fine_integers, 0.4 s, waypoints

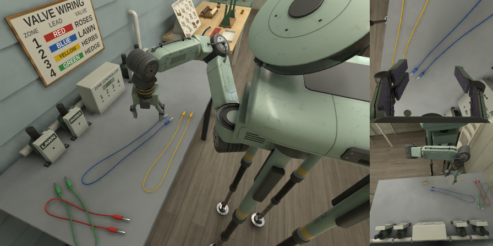R 550 8 198, 12 -14 -98, 93 36 6, 84. Base. Camera 257 482 726, 20 -66 -72, -95 -32 3
55001,824,19838,16774,24385,-772,8445,0,0,0

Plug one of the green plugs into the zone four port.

59105,7469,18838,23805,18181,3718,3071,-18,-3,0
